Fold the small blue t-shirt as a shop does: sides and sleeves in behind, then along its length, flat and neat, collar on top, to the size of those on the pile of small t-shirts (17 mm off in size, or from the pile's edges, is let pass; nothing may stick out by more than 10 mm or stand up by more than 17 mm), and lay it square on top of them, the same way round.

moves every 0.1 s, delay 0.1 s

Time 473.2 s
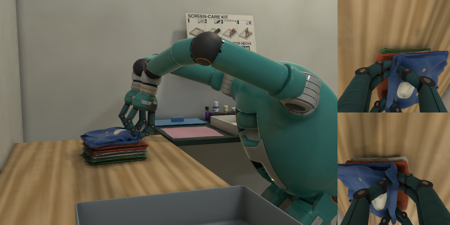C508 R462567601480597486590524536004t500489644i512511645m488511646e499505679 L473567574476597495411476462006t500513644i512490645m488490646e526494516

R503500501t500492502i500507501m500506501 L503501501t500506501i500492501m500493501
R503501501t500489502i500510501m500510501 L503502501t500509501i500490501m500490500
R502501501t500493501i500506501m500506501 L503500501t500507501i500494501m500493500
R503501501t500494500i500506500m500506500 L503500502t500506500i500494500m500494500
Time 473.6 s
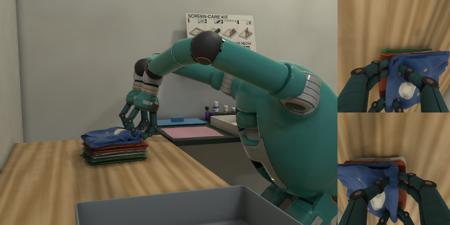C508 R464567602480597486590524536024t500479646i512520647m488520647e500505680 L474567575476597495411476462024t500521645i512480646m488480646e527493516

R503501501 L503500501t500504500i500496500m500496500
R503500501t500496500i500505500m500505500 L502501501t500504500i500495500m500496500
R502500501t500496500i500504500m500504500 L502500501t500504500i500495500m500496500
R502500501t500495500i500505500m500505500 L503501502t500504500i500496500m500495500
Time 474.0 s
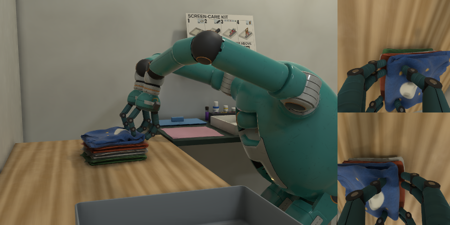C508 R465567602480597486590524536033t500474645i512525647m488525647e500505681 L475567575476597495411476462034t500526645i512475647m488475646e527493516

R503501501 L503501502t500504500i500496500m500496500
R503501501t500496500i500504500m500505500 L503501501t500504500i500496500m500496500
R503501501t500496500i500504500m500504500 L503500501t500504500i500496500m500496500
R502501501t500495500i500505500m500505500 L502500501t500504500i500496500m500495500
